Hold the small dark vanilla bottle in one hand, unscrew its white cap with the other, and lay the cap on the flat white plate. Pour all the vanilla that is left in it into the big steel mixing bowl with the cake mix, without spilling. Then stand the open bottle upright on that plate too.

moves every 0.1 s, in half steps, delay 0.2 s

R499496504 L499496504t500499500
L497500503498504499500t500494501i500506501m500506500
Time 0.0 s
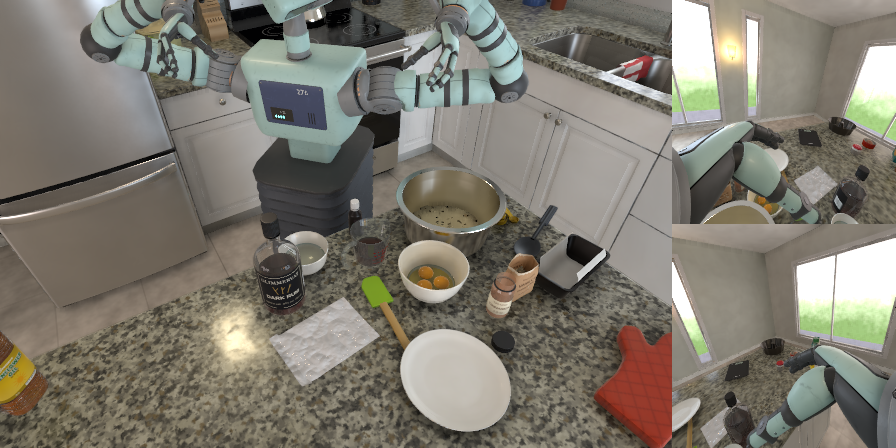C541 R425580469559562449438496422081t513490603i518589604m503590605e350587530 L534585454427562471464501593080t513510603i518411604m503411605e600617508

L493506505495510496500t500489501i500511501m500512500
L490512505491516492500t500485501i500513501m500512500
L488516505491520489500t500487500i500511500m500512500
L485520505489524488500t500498500i500500499m500501500
L485524505488528487500t500490500i500507500m500505500
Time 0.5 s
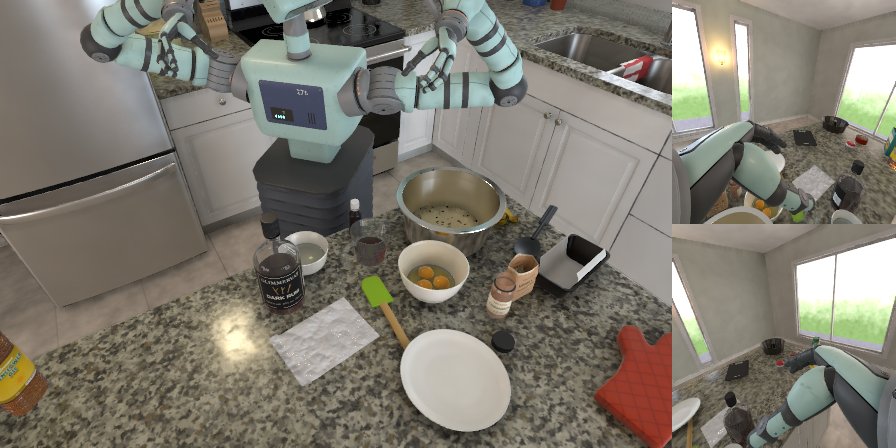C541 R425580469559562449438496422081t513490603i518589604m503590605e350587530 L532589454428565475474508596058t513495605i518425606m503424605e600621508

L484526507489532485500t500496500i500502500m500503500
L482526506489532485500i500505500m500505500
L482524506486530485500t500498500m500501500
L482524506486530485500t501484498i500511499m500505499
L481526507489530485500t500501500i500501500m500503500
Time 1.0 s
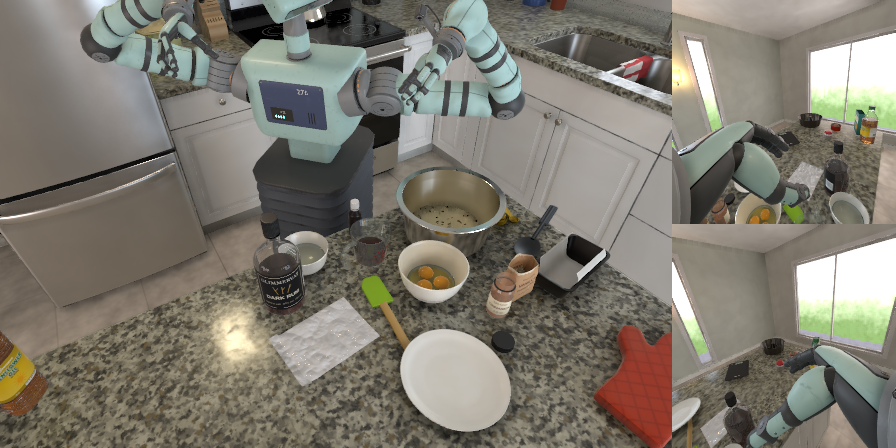C541 R425580469559562449438496422081t513490603i518589604m503590605e350587530 L528597455432572488504521598048t513490605i518430605m504429605e599629506

L481526507489530485500t500504500i500499500m500502500
L481526507488532487500
L481526507488532487500
L482528506489530485500
L481528507489530485500
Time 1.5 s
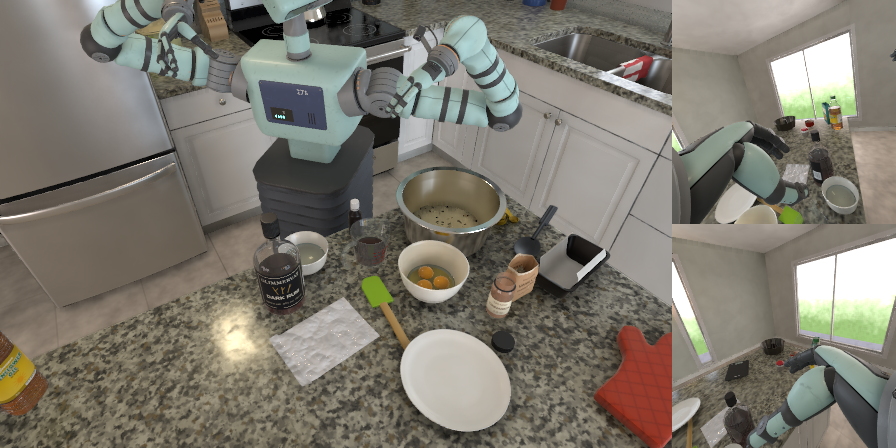C541 R425580469559562449438496422081t513490603i518589604m503590605e350587530 L523605457440580498536529589045t513489605i518432605m504432605e598634502

L479528506489530485500
L479528506489532485500
L481528507489532485500
L481528507489530485500
L481528507490530484500
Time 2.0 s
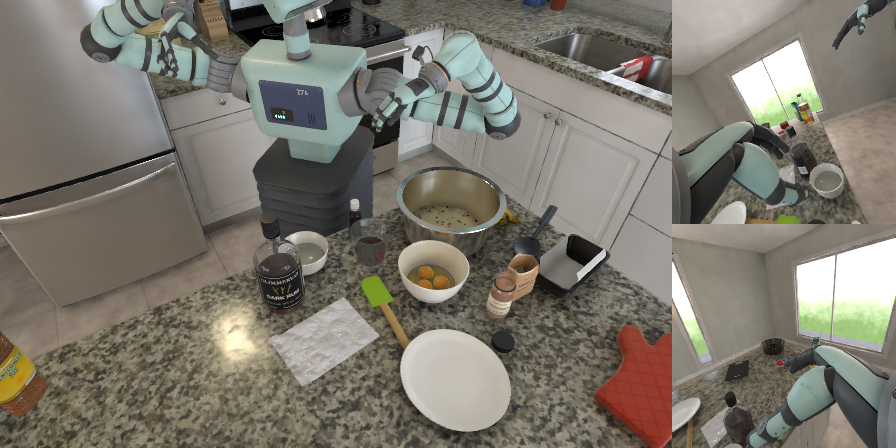C541 R425580469559562449438496422081t513490603i518589604m503590605e350587530 L518614458452588505564531570045t513490605i518432605m504432605e597637498

L479530509490532484500e491502474
L478530507489532485500e493500478
L479530506489530485500e494492482
L479530509490530484500e494490479
L479530509490530484500
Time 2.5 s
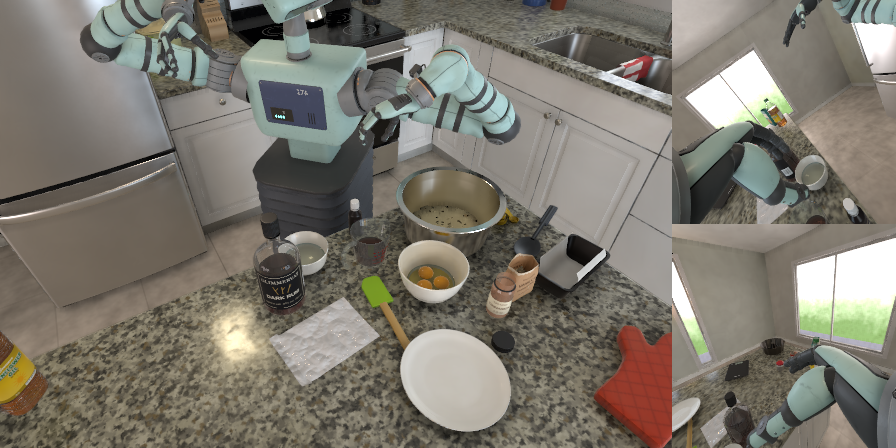C541 R425580469559562449438496422081t513490603i518589604m503590605e350587530 L513624459468594508586525544045t513490605i518432605m504432605e595636492

L481528507490530487500
L479530509490532487500
L478532507490532484500
L478534507490530484500
L479538509489530485500
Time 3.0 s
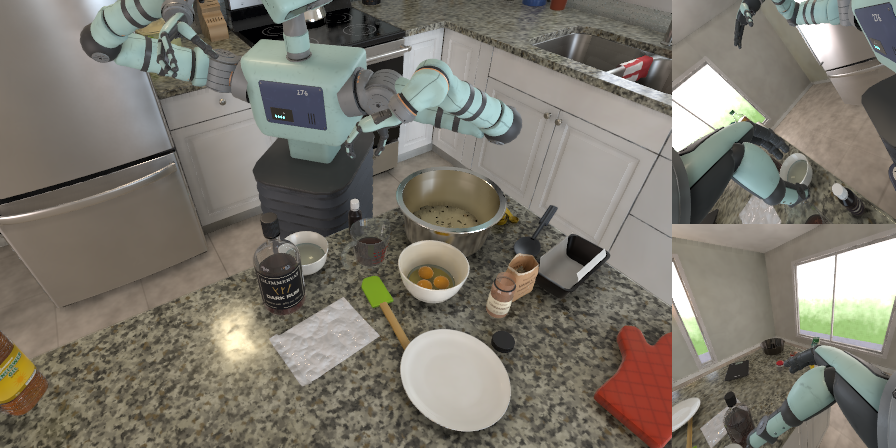C541 R425580469559563449438496422081t513490603i518589604m503590605e350587530 L508634460485599507598514514045t513490605i518432605m504432605e593632486

L479544509490530484500
L482550508493526486500
L486558507495520490500
L490556505495514493500
R500498503 L496548505e494534498
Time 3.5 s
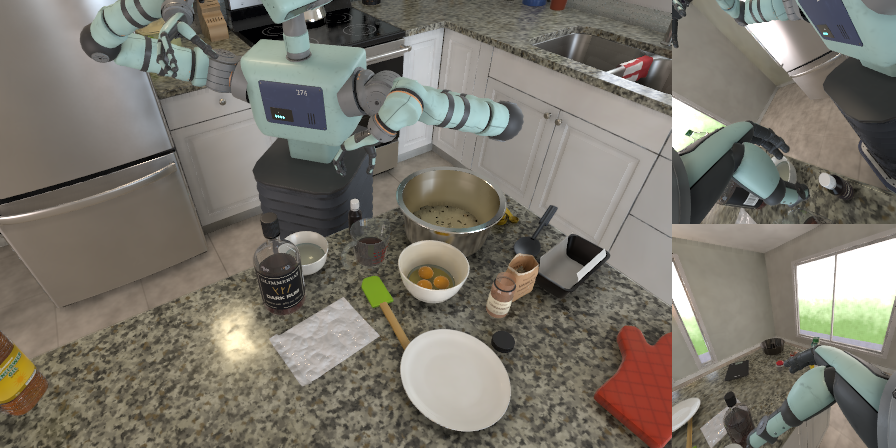C541 R424580469559562449438496422081t513490603i518589604m503590605e350587530 L503648462499600501599501488045t513490605i518432605m504432605e590628481

L500530503
L500510503
hold
hold
hold
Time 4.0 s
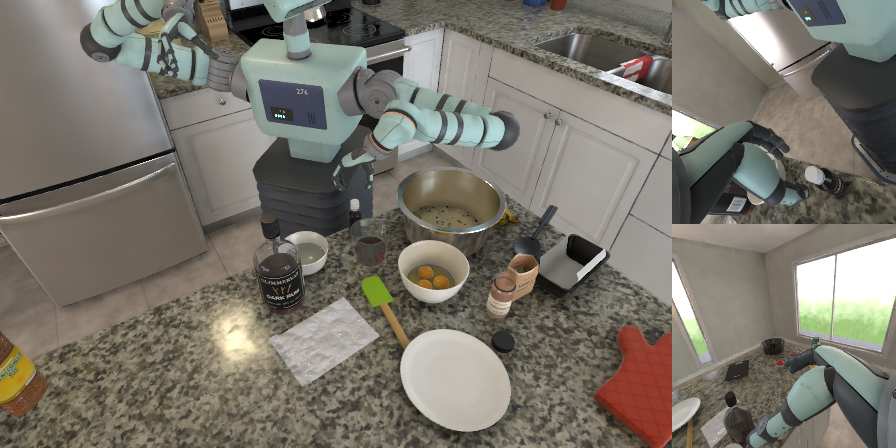C541 R424580469559562449438496422081t513490603i518589604m503590605e350587530 L503655462500600500599500485045t513490605i518432605m504432605e590634481

hold
hold
L500494506
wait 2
L500500503t500499500i500501500
L500514503t500495500i500505500m500505500
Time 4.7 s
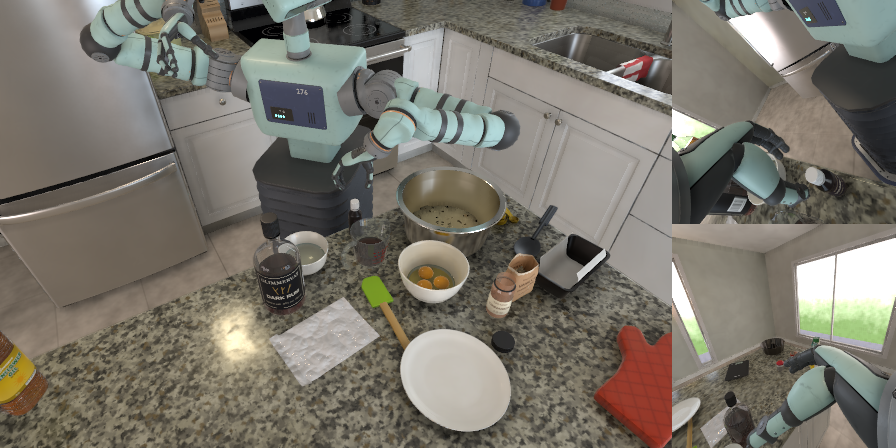C541 R425580469559562449438496422081t513490603i518589604m503590605e350587530 L503655462500600500599500486045t513490605i518432605m504432605e590633481

L499530504
L500540506t500495500i500505500m500505500
L500544506t500496500m500501500
L499540504t501487498i500508499m500504499
L499530504t500498500i500501500m500501500
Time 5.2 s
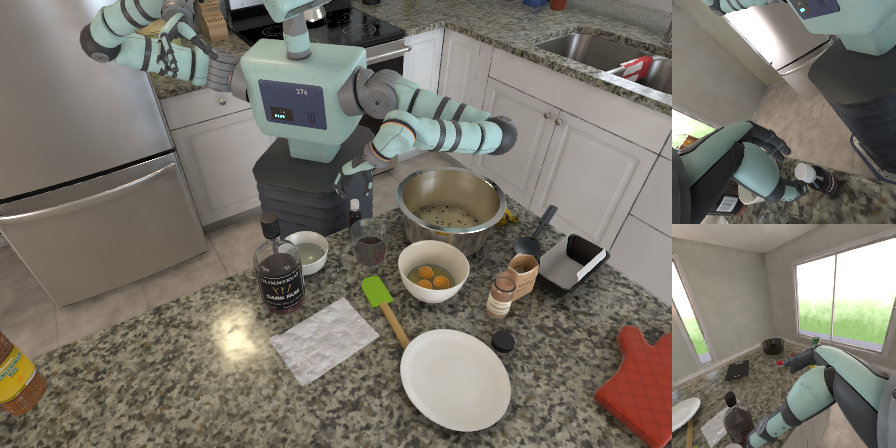C541 R424580469559562449438496422081t513490603i518589604m503590605e350587530 L503664463500600500599500486034t513484605i518437605m504437605e590640483

L500514503t499502500i500499500
hold
hold
hold
L499498502t500497500i500502500m500502500
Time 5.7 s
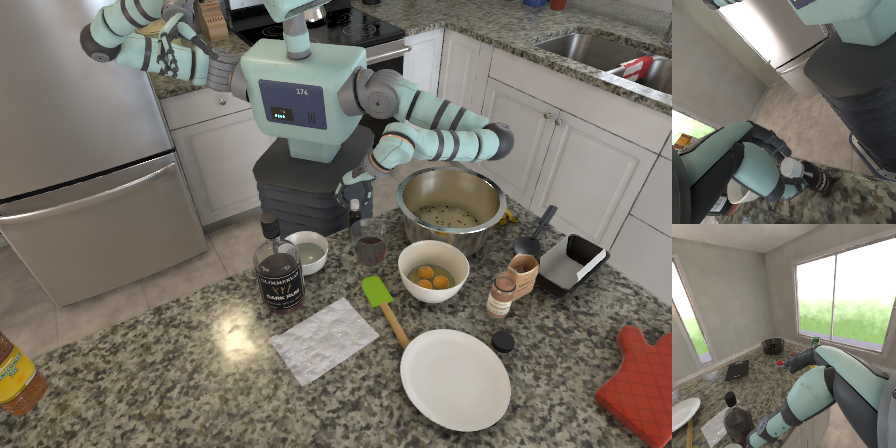C541 R424580469559562449438496422081t513490603i518589604m503590605e350587530 L503668463500600500599500486032t513483604i518438605m504438605e590643485

L498498499t500495500i500504500m500505500
Li500504500
Lt500496500i500504500m500505500
Lt500496500i500504500m500505500
Lt500496500i500504500m500505500
Lt500496500i500504500m500505500
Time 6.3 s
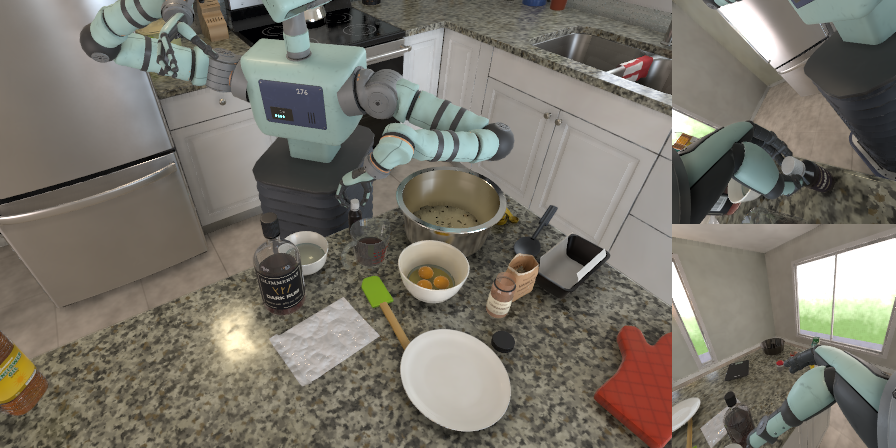C541 R424580469559562449438496422081t513490603i518589604m503590605e350587530 L503669462500600500599500486020t513477604i518444605m504445605e590643484

Lt500501500i500499500m500505500
Lt500499500i500501500m500501500
Lt501492498i500505499m500501499
Lt501484495i500509497m500503498
Lt501487496i500507498
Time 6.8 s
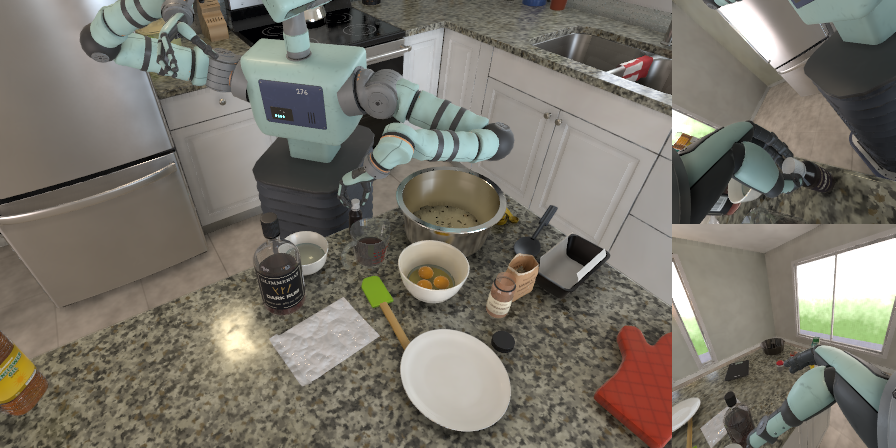C541 R424580469559562449438496422081t513490603i518589604m503590605e350587530 L503669462500600500599500486016t513476605i518446605m504448605e590643484

Lt501487496i499509497m500504498
hold
Lt501487496
Rt500501501i500499501m500498500 L500496503m500504498
R503502500500496497500t500507501i500493501m500493500 L500486503t501486495i499510497
